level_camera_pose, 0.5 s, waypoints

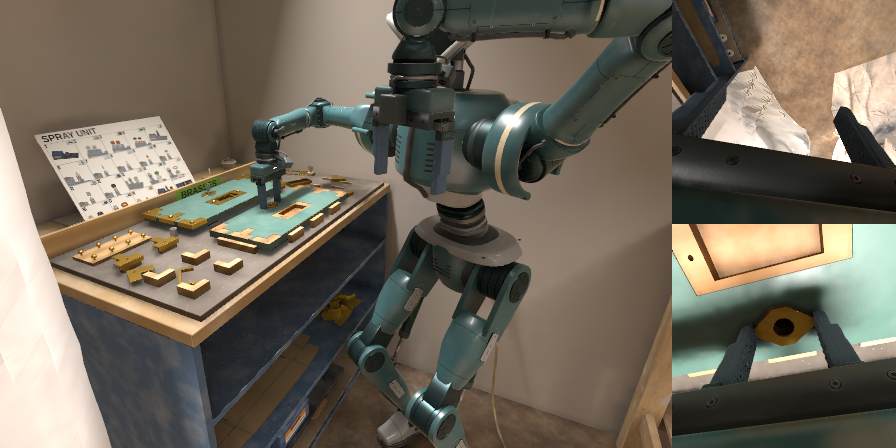R -198 400 1128, 0 100 0, -46 0 -89, 59. L 102 159 560, 0 100 0, 55 0 -84, 110. Base. Camera 461, 0 39 92, 100 1 0
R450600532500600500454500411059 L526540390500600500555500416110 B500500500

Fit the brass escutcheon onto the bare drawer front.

R450600532500600500454500411074
